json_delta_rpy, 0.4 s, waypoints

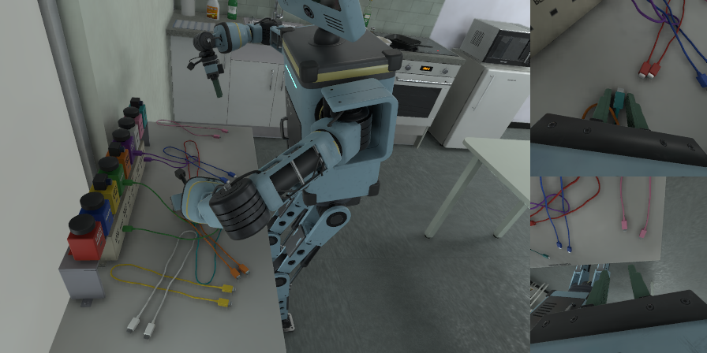R 312 -396 205, -32 28 -91, -6 -96 -27, 34. L 426 71 16, 24 -63 -74, -93 -36 0, 26. Base. Camera 350 895 798, -17 -77 -62, -98 12 13

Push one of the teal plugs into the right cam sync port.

{"right": {"position": {"x": 0.2, "y": 0.6, "z": -0.4}}, "left": {"position": {"x": -1.1, "y": 1.3, "z": -2.1}, "rotation": {"roll": 0.3, "pitch": 0.4, "yaw": 0.2}, "grip": 0.00}, "base": {"forward": -0.1, "left": 0.5, "turn_left": 0.0}}
